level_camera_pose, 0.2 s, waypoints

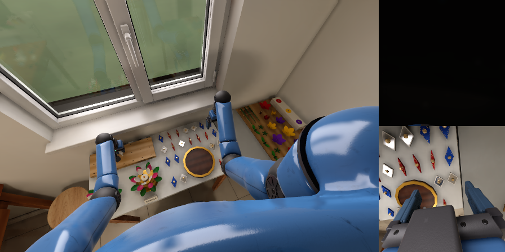R 160 741 507, 0 100 0, 94 0 33, 94. L -436 865 388, -7 98 18, 94 1 35, 25. Base. Camera 1705, 0 83 56, 100 0 0
R540685377500600500594500533094 L391716347493598518594501535025 B500500500

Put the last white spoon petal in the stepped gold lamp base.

L391716347493598519594501535023
